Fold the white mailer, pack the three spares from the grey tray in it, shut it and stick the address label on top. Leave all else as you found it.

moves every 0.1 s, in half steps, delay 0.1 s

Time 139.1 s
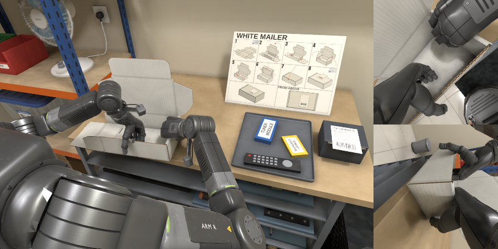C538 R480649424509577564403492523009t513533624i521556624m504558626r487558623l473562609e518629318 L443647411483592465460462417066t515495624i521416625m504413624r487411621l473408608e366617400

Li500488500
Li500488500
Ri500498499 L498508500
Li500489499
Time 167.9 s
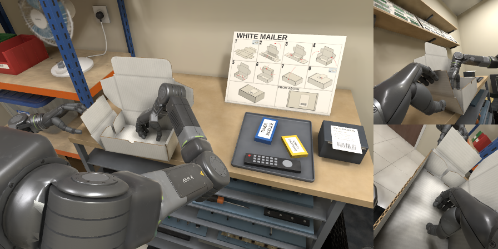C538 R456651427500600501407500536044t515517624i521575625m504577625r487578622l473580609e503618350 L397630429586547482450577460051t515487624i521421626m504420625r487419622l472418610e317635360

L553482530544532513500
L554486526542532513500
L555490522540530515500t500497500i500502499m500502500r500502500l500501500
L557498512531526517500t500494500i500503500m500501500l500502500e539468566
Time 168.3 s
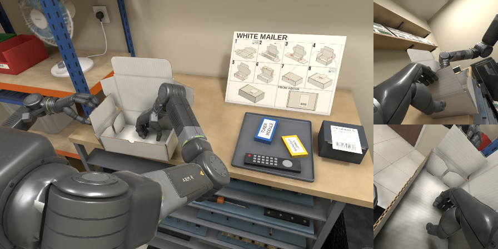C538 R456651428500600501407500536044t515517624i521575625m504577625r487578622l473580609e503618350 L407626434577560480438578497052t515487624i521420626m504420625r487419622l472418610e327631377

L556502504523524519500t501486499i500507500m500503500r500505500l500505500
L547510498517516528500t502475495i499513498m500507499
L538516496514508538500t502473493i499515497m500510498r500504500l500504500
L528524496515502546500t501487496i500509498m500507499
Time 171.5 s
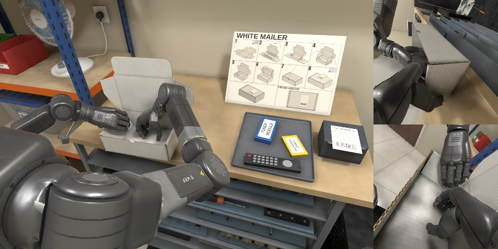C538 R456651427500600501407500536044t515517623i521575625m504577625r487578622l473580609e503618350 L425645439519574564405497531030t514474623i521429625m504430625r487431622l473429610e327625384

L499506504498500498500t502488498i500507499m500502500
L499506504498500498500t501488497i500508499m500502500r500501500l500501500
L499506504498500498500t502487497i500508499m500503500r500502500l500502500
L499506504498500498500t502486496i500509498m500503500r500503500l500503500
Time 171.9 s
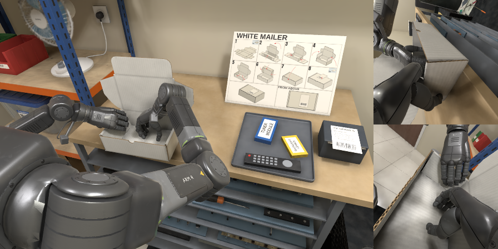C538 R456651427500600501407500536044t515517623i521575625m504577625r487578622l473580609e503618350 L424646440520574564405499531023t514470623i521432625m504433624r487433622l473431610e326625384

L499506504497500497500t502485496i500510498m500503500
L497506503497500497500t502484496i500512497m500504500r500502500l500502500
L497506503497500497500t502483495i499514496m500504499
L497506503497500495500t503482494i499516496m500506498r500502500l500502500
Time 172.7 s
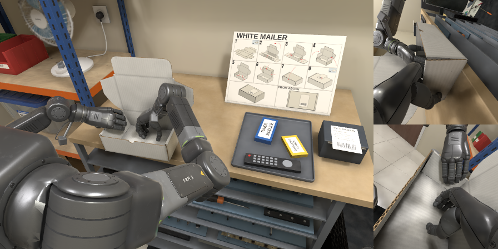C538 R456651427500600501407500536044t515517623i521575625m504577625r487578622l473580609e503618350 L423645440525574562405506531018t514466623i521432626m504435625r487438622l473436610e323625382

L497504505496500489500t505477491i499520494
L497504505494498489500t505476490i500520493m500510496r501506498
L497504505495498487500t506475490r501505498
L497504505496500489500t506474489m501511496
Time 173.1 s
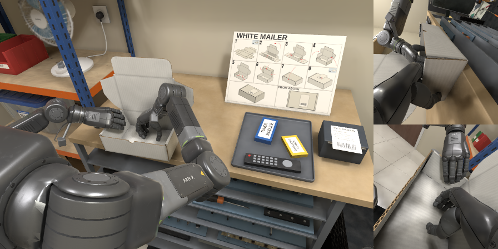C538 R456651427500600501407500536044t515517623i521575625m504577625r487578622l473580609e503618350 L422645440531573560406514531016t513465623i521434626m504435625r487438622l472438610e321625380

hold
Lt506474488m501509496r501506498l500503499
Lt506473488i499517494m500510496l500504499
Lt506472487m500510496r500506498
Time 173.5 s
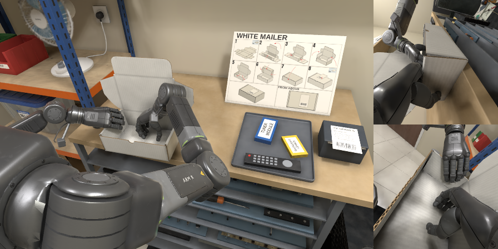C538 R456651427500600501407500536044t515517623i521575625m504577625r487578622l473580609e503618350 L422645440534573560407519531010t514463622i522439624m504438624r488438622l472437610e320625379

Lt507471487m500510496
Lt507470486r500506498l501504499
Lr501506498l501505499
L504504501501498506500t506477489i499508497m500506497
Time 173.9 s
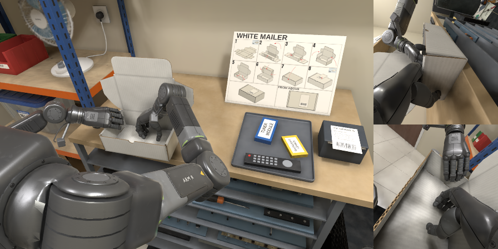C538 R456651427500600501407500536044t515517623i521575625m504577625r487578622l473580609e503618350 L422645440534573560407518531004t514461622i522444624m504441623r487439621l472437610e320625379

L506508501505498515500t506481492i499505498m500504498r501505498
L508512500508500522500t506484494i499504498r500504499
L508514500507500524500t505487495i499503498m500503498r500503499
L508520500504500519500t505488496i499503499
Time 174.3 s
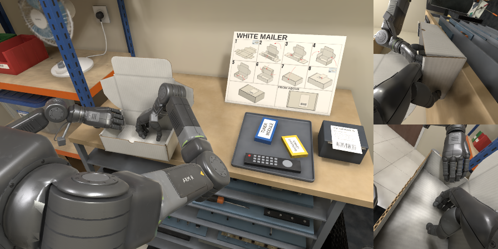C538 R456651427500600501407500536044t515517623i521575625m504577625r487578622l473580609e503618350 L422646440527573562405509531005t514461622i521442624m504441623r488440621l472439609e322625381

L506528501t505489496m500502499l500501500
L504534501r500501500
L504532501t504490497i500503499l500499500
L504536501t503490497
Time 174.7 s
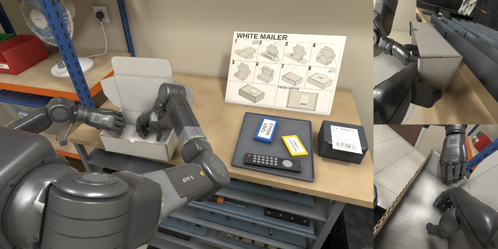C538 R456651427500600501407500536044t515517623i521575625m504577625r487578622l473580609e503618350 L422648440521574564405500531005t515462623i520442624m504442623r488442620l473441609e324625382

L504544501t501488496i500504499m501500501
L502542500500500502500i500503499
L502540500t502488496
hold
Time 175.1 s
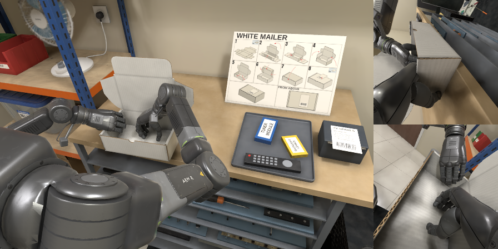C538 R456651427500600502407500536044t515517623i520575625m504577625r487578622l473580609e503618350 L422649440521575563405501530006t514463623i520443624m504442624r488442621l473441609e324625383

hold
R505498497 L503522503
R506466499i501503501m500501501r500501500 L503510505
R507436514t500497501i501504501m500502501r500502500l500502500 L506504518
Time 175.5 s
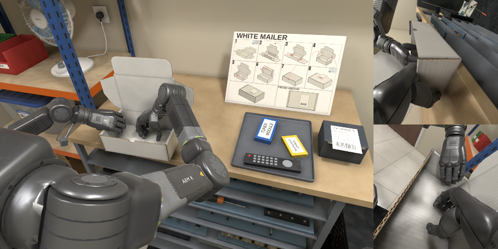C538 R456650427500600501407500536044t515517624i520576625m504577625r487578622l473580609e503618350 L422649440520576562405501530006t513463623i520443624m505441624r488442621l473441609e325625383

R510424529t500496500i500504500m500504500r500504500l500503500 L510502531t503488496i500505499m500502500
R512424539t500496500i500503500l500503500 L512502541m500503499
R513428544 L513502546i500506498
R513428546 L514504548i500507498m500504499
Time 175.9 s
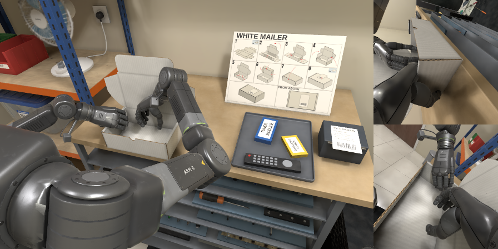C538 R458637432500600500407500536052t515513624i521581625m504581625r487581622l473583609e504611356 L424649445520576562405500531005t514462623i521442624m505441624r488441621l473440609e327624385

R512434541 L514504542t502491497i500505498m500503499
R509456526 L509502526t501497499i500501500m500501500r500501500
Lt500501500i500499500m500499500r500499500l500499500
Li500498500m500498500r500498500l500498500
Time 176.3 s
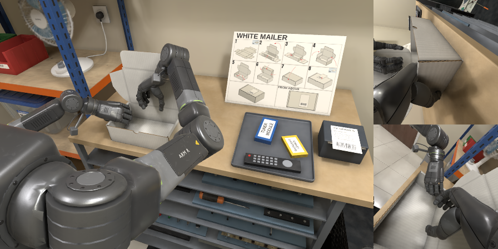C538 R460624440500600500407500536054t515512624i521581625m504581625r487582622l473584609e501600364 L426649453521575563405500531006t514462623i521442624m505441625r488441621l473440609e332623389

Lt500501500i500497500m500497500r500498500l500497500
Lt500502500i500497500m500497500r500497500l500497500
Lt500503500i500497500m500497500r500497500l500497500
Lt500503500i500499500r500497500l500497500
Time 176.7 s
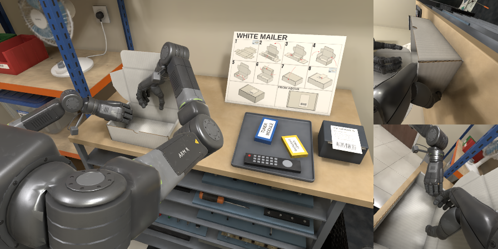C538 R460624440500600500407500536054t515512624i521581625m504581625r487582622l473584609e500600364 L426649454521575563405500531011t513465623i521439624m505438625r487438621l473437609e332623389

Lt501504501i500498501m500498501r500497500l500496500
Lt501504501i500498501
Lt501504501i500498501l500498500
Lm499499500
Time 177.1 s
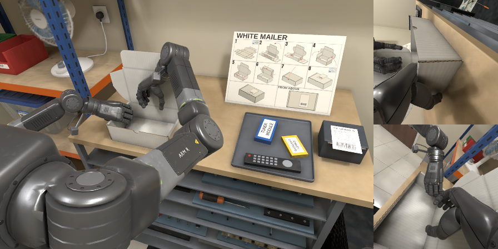C538 R460624440500600500407500536054t515512624i521581625m504581625r487582622l473584609e501600364 L426649454521575563405500531018t514469624i521436625m505435625r487434621l473433609e332623389

Li500499500
hold
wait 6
R530482486502500498500t500501500i500499500m500499500r500499500l500499500 L500462498
R559464472507502497500t500503500i500497500m500497500r500497500l500497500 L500420498
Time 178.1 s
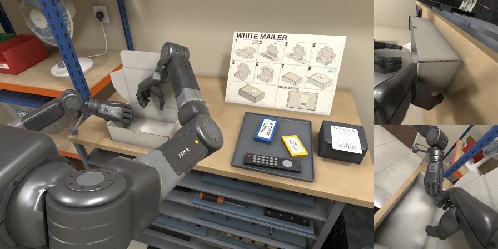C538 R460624440500600500407500536054t515512624i521581625m504581625r487582622l473584609e501600364 L426649454521575563405500531022t514471624i521435625m504434625r487434621l473432609e332623389

R586468459509502496500t500505500i500498500m500499500 L502390500t500501500
R598490453509502496500t501511499i500495499m500498499r500497500l500497500e570508447 L501394496498498500500t500502500i500498500m500498500r500498500l500498500
R604502453511502496500t500501500i500499500m500499500r500498500 L491406494487488493500
R602502454511502496500t500507499i500495500m500496500r500497500l500497500 L482424490474478486500t501503500i500498500m500498500r500498500l500497500
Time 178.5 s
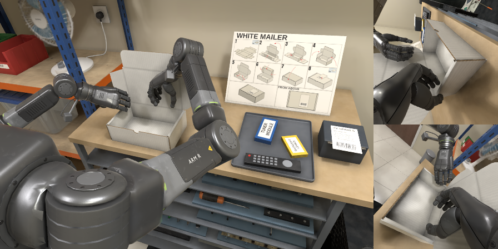C538 R475619434503600506407500537045t515518624i521578625m504579625r487579622l473581609e511601356 L426631454520575563405501530023t514472624i521434625m504434625r487434621l473432609e332617394

R600502452511502496500t500498501i500499501m500499501 L474450486465468480500i500498500m500498500r500498500
R600502452509502494500t500500501i500497500m500496500r500497500l500497500 L471474484461464480500t500502500i500498500m500498500r500498500l500498500
R602504454509502494500t500504500i500497500m500498500 L471490484459462479500t500502500i500498500m500498500r500498500l500498500
R603506458511502494500t500509498i500495499m500497499 L468496487457462479500t500503500i500498500m500498500r500498500l500497500
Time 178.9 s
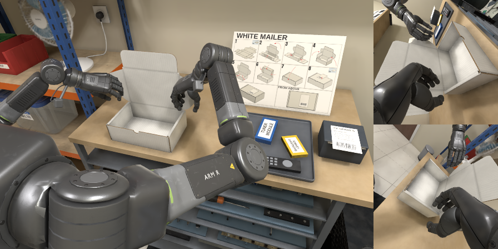C538 R495619425506599513408500539041t515520624i521575626m504577625r487576622l473577609e524603343 L422620451519584550402516510029t515475624i521431625m504431625r487431621l473429609e330615395

R598514472513502495500t500506499i500498500m500499500 L466496489458462477500i500498500m500498500r500498500
R590524490516502493500t500497500i500502500m500501500r500501500l500501500 L463496492458462477500t500502500i500498500m500498500r500498500
R572530509518504492500t500488501i500508500m500505500r500505500l500505500 L460492498460462477500
R559534521518504492500t500493501i500504500m500501500r500501500l500501500 L456490505459462479500
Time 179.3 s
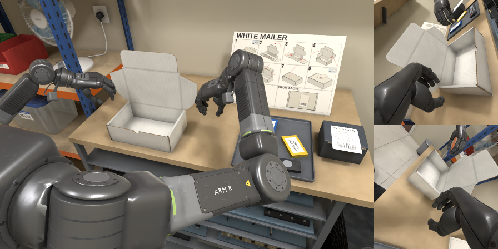C538 R515621420510597522408500540032t515526623i521572625m504574625r487575622l473576609e531604333 L415619448522593529407529478034t515478624i521429625m504429625r487428621l473426609e326617391

R550534525516504491500t500491500i500507500m500505500r500505500l500505500 L451486510457462479500
R550536525516504491500t500497500i500502500m500502500r500502500l500502500 L446484515457462479500m500501500r500501500
R548534524518504492500t500492500i500507500m500507500r500507500l500507500 L443482519458462477500
R548534524518502492500t500498500i500502500m500502500r500502500l500502500 L443482519458462477500t500499500l499501500
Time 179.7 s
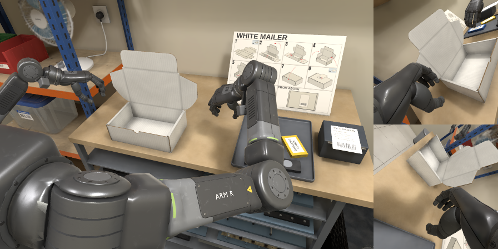C538 R527628425516593533409500542049t515515624i521579625m504579625r487580622l473582609e531606331 L406616449532594509422531446035t515478624i521428625m504428625r487428621l473426609e321617388

R548534524518502492500t500493500i500506500m500506500r500506500l500506500 L443482519457462479500i500501500
R546532524516504493500t500493500i500507500m500507500r500507500 L443482519457462479500t500499500i499500500
R530522514511504494500 L443484519459462479500i500501500
R511510504l500502499 L441482516460462477500r500501500
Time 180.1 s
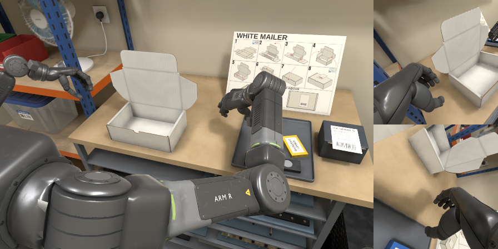C538 R536634431521588543410500544063t515508624i521586625m504586625r487586622l472589609e530608330 L395612453546589492444522420033t515477624i521429625m504429625r487429621l472427609e317616386

L442482514459462479500t500496499i500502499m500502499
Rl500502499 L446484515461464480500t500500501i499500500m500501500e489494494
L465490509474478486500t500496500i500502500m500501500
Lt500501500i500500501
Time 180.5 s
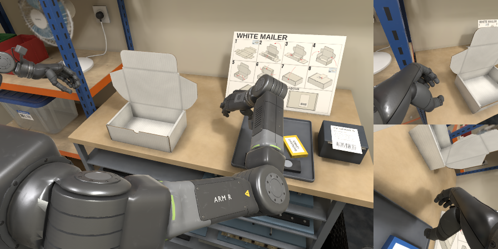C538 R538635432523586545411500545069t515505624i521589625m504589625r487589622l473588610e529608330 L385608456562577483469504405030t515475624i521430625m504430625r487430621l472427609e313614384

hold
Lt500502500
hold
hold
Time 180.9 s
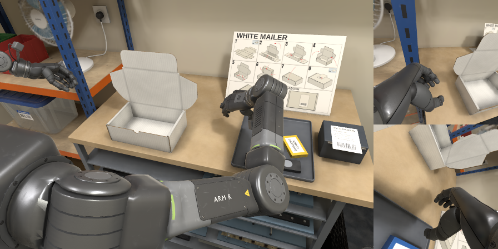C538 R538635432523586545411500545069t515505624i521589625m504589625r487589622l473588610e529608330 L383607456565574482473500404031t515476624i521430626m504430625r487430621l472427609e313614384

hold
L499500496
R500500498 L499498494
hold
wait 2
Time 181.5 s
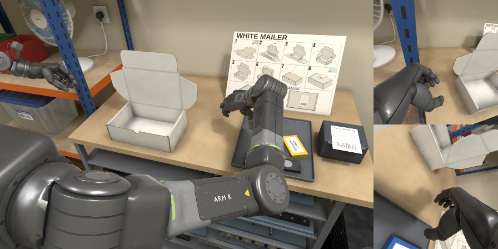C538 R538635432523586545411500545069t515505624i521589625m504589625r487589622l473588610e529608330 L383607456564574482473500404031t515476624i521430626m504430625r487430621l472427609e313614383

B500499500
B501490500
B502474500
B503459500
B503452500
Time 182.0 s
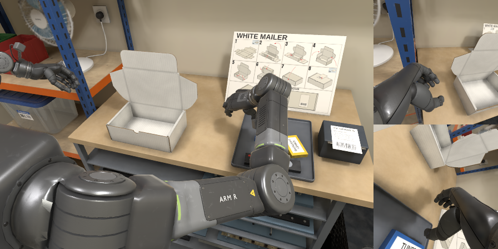C538 R543634430523586545411501545069t515505624i521589625m504589625r487589622l473588610e534608329 L388607454565574482473500404031t515476624i521430626m504430625r487430621l472427609e317614382

R507504497 B503452500
B502461500
B501478500
hold
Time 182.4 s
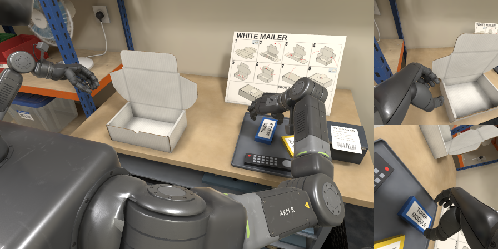C538 R563635425522586545411499545069t515505624i521589625m504589625r487589622l473588610e551608324 L408606449564575482472500404031t515476624i521430626m504430625r487430621l472427609e335614377

hold
hold
R503502497
hold
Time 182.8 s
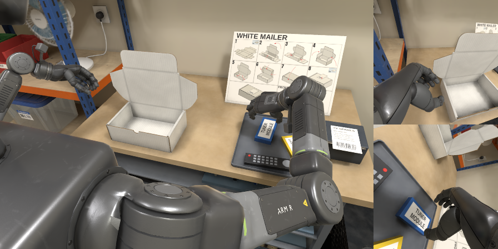C538 R561634425523586545411500545069t515505624i521589625m504589625r487589622l473588610e553608324 L406607449565574482473500404031t515476624i521430626m504430625r487430621l472427609e336614376

hold
hold
hold
hold
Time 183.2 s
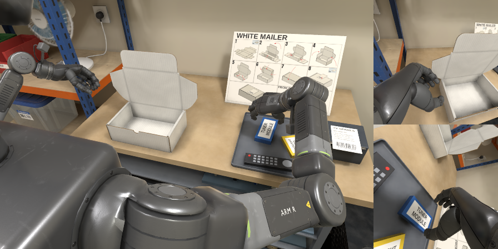C538 R562635425523586545411500545069t515505624i521589625m504589625r487589622l473588610e553608323 L407607449564574482472500404031t515476624i521430626m504430625r487430621l472427609e337614377

hold
hold
R503538497
R505574497
R503584497
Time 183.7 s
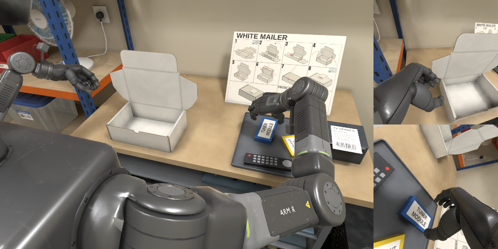C538 R562636425523586545411500545069t515505624i521589625m504589625r487589622l473588610e553609323 L407606449564574482473500404031t515476624i521430626m504430625r487430621l472427609e336614376

R502560498500498500500
R500532498
R500514498500500500500
hold
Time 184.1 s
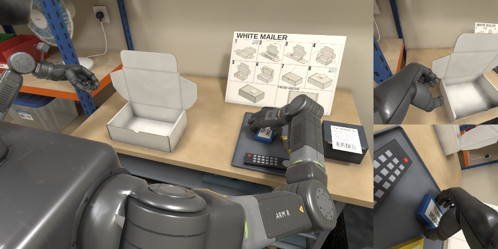C538 R562649425522587545410500544069t515505624i521589625m504589625r487589622l473588610e550613323 L407607449564574482473500404031t515476624i521430626m504430625r487430621l472427609e336614376

Rt500504500i500497500m500497500r500498500l499501500
Rt500506500i500495500m500495500r500496500l499498500
Rt500506500i500495500m500495500r500496500
Rt500505500i500495500m500495500r500495500l500498499
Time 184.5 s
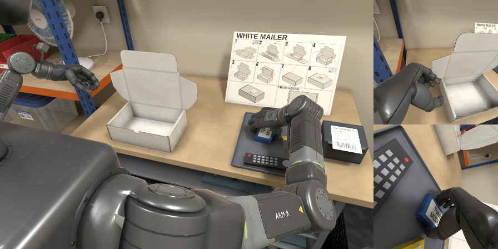C538 R562649425522587545410500544062t515509624i521586625m504586625r487587622l473586610e550613323 L407607449564574482473500404031t515476624i521430626m504430625r487430621l472427609e336614376

Rt500504500i500495500m500495500r500495500l500497499
R498502498t500504500i500495500m500495500r500495500l500496500
Rt500499500i500495500m500501500r500495500l500495500
Rt500505500i500498500m499500500r500496500
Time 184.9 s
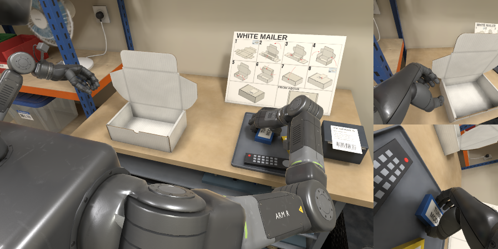C538 R562649425522587545410500544055t515511624i521582625m504581625r487581622l473582609e550613323 L407607449564574482473500404031t515476624i521430626m504430625r487430621l472427609e336614376

Rt501514499i500495500m500497500
Rt501523497i500491499m500494499
Rt501522497i500489499
Rt501522496i500487498m500492498r500498500l500499500
Rl500498500
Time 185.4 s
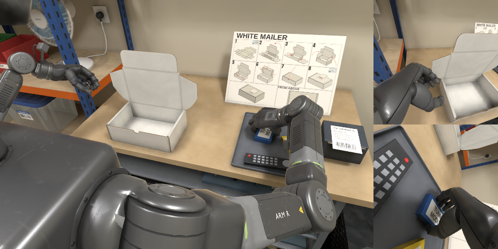C538 R562649425522587545410500545052t515515624i521582625m504582625r487577622l473578609e550613323 L407607449564574482473500404031t515476624i521430626m504430625r487430621l472427609e336614376

Ri500486499
Rm500492499
hold
R500482498
R500444500
R496412499
R487402493
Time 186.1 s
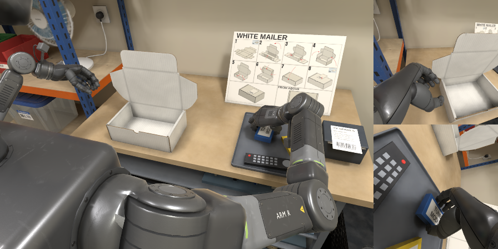C538 R562645425522587545410500544052t515515624i521582626m504582625r488576622l473577609e551612323 L407607449564574482473500404031t515476624i521430626m504430625r487430621l472427609e336614376

R461418482500498500500
R426440472
R398466462500496500500
R386480458
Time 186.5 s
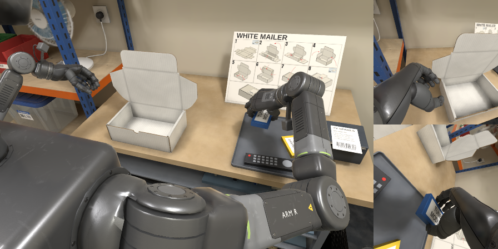C538 R555629422522586545410500544052t515515624i521582626m504582625r487576622l473577609e554609321 L407607449564574482472500404031t515476624i521430626m504430625r487430621l472427609e336614376

R382484457500496502500
R382486457500496502500
R384486459
R382488461500496500500
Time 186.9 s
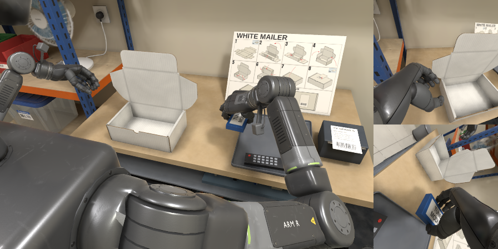C538 R532625414521586546409500542052t515515624i521582626m504582625r488576622l473577609e554613315 L407607449564574482472500404031t515476624i521430626m504430625r487430621l472427609e336614376

R383488473500496500500
R381494491500496502500
R383496514500496502500
R385500533
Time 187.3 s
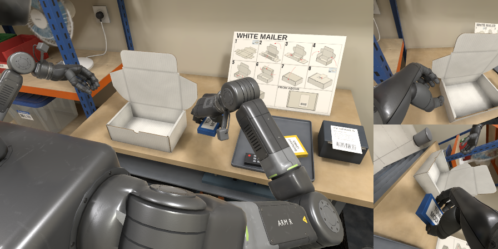C538 R508622409520586546408500540052t515515624i521582626m504582625r488576622l473577609e550616318 L407607449564574482473500404031t515476624i521430626m504430625r487430621l472427609e336614377

R388502546500496500500
R387504550
R389502550
R388502548502498500500
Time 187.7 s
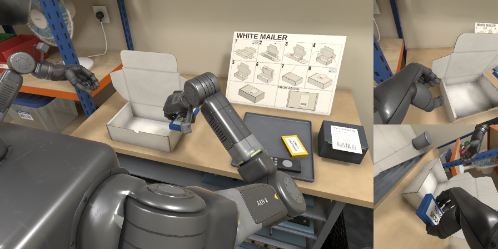C538 R486623417519587546407500538052t515515624i521582626m504582625r487576622l473577609e539618334 L407607449564574482473500404031t515476624i521430626m504430625r487430621l472427609e336614377

R390502548502496500500
R390504548
R390504548502496500500
R390506546
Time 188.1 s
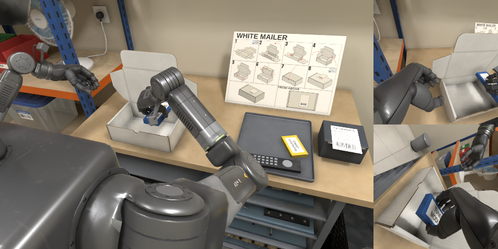C538 R463623427518587546407501536052t515515624i521582626m504582625r488576622l473577609e523616348 L407607449564574482473500404031t515476624i521430626m504430625r487430621l472427609e336614377

R405522543
R431548535502498502500
R464574523e479506502
R487592512e498516489
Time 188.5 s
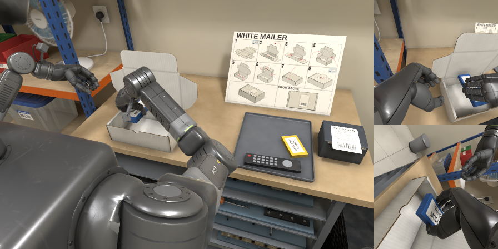C538 R444627436518587546406501535052t515515624i521582626m504582625r487576622l473577609e508614356 L406607449564574482473500404031t515476624i521430626m504430625r487430621l472427609e337614377

R505588503
R507576497
R502552498
R500540498
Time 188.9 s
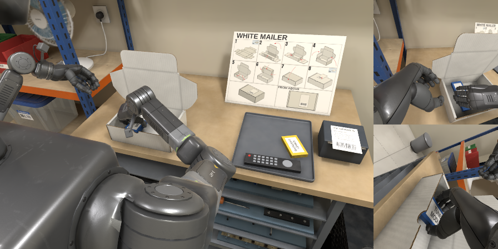C538 R442644438517587547406500535052t515515624i521582626m504582625r488576622l473577609e507618353 L407607449564574482472500404031t515476624i521430626m504430625r487430621l472427609e337614377

R500526498t500510499i500493500m500496500
Rt500499500i500499500m500499500
Ri500501500m500501500r500501500l500501500
Rt500499500i500502500m500502500r500502500l500502500
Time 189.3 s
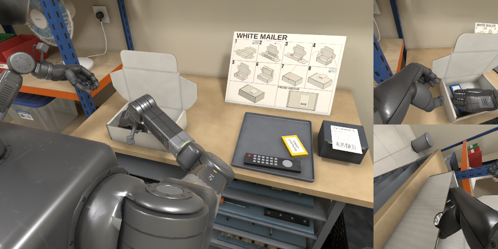C538 R442650438517587547406500534054t515514624i521582626m504583626r488576622l473577609e507621351 L407607449564574482473500404031t515476624i521430626m504430625r487430621l472427609e337614377

Rt500499500i500502500m500503500r500503500l500503500
Rt500498500i500503500m500503500r500504500l500504500
Rt500493500i500505500m500504500r500510500l500510500
Rt500494500i500503500m500502500r500509500l500510500
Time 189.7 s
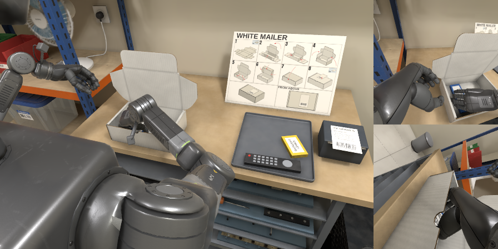C538 R442649438517587547406500534060t515511624i521586626m504586626r487580622l473582609e507621351 L407607449564574482473500404031t515476624i521430626m504430625r487430621l472427609e337614377

Rt500496500
Rt500499500
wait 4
R502502498
hold
hold
R502454498
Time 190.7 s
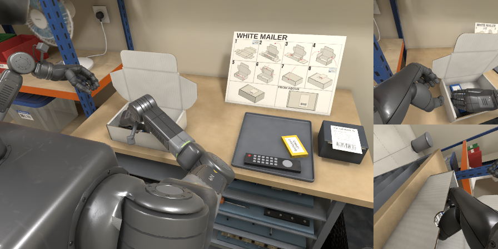C538 R442650438517587547406500534067t515506624i521588626m504588626r487588622l473589609e507621351 L407607449564574482473500404031t515476624i521430626m504430625r487430621l472427609e337614377

R503406497
R505376497
R516388491
R547414481500496500500
